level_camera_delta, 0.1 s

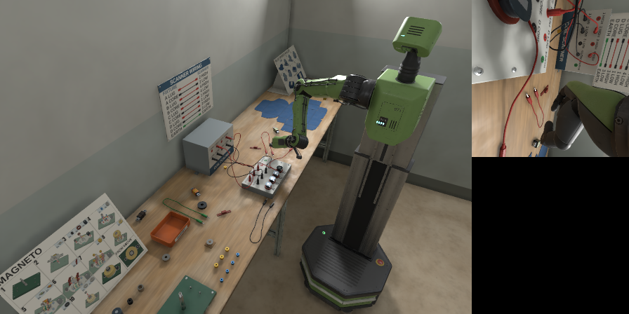R 235 975 1395, 17 54 83, -99 11 13, 13, tips 18 27 106, 17 67 107, 6 43 74, -10 40 66. Base. Camera 1059, -1 61 79, 100 1 0

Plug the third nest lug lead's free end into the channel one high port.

R536506520499514505500t500500501i500500500m500500500r500501500 B500500500
